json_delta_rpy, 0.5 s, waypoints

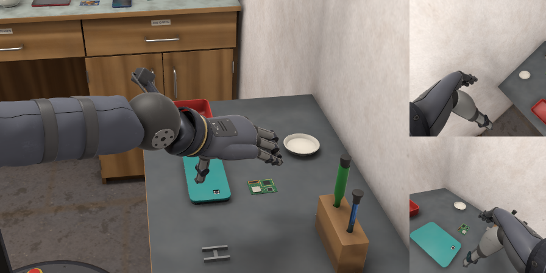R 505 -181 982, 9 36 -93, 88 40 25, 96, tips 15 -12 123, 21 106 124, 4 106 125, -13 107 122, -28 104 102. L 481 225 1308, 0 0 -100, -100 0 0, 96, tips 15 12 123, 21 -106 124, 4 -106 125, -13 -107 122, -28 -104 102. Base. Camera 509 -868 1489, -6 83 -56, 100 7 -1

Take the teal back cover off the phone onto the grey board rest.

{"right": {"position": {"x": -36.0, "y": -21.5, "z": -15.0}, "rotation": {"roll": 9.5, "pitch": 19.2, "yaw": -9.0}, "thumb": {"thumb_x": -0.1, "thumb_y": 0.1, "thumb_z": 0.0}, "index": {"index_x": 0.0, "index_y": -0.1, "index_z": 0.0}, "ring": {"ring_x": 0.0, "ring_y": -0.1, "ring_z": 0.0}, "little": {"little_x": 0.0, "little_y": -0.1, "little_z": 0.0}}, "left": {"position": {"x": 0.3, "y": 0.4, "z": 0.0}, "thumb": {"thumb_x": 0.0, "thumb_y": -0.1, "thumb_z": 0.0}}, "base": {"forward": 0.2, "left": 0.0, "turn_left": 0.0}}
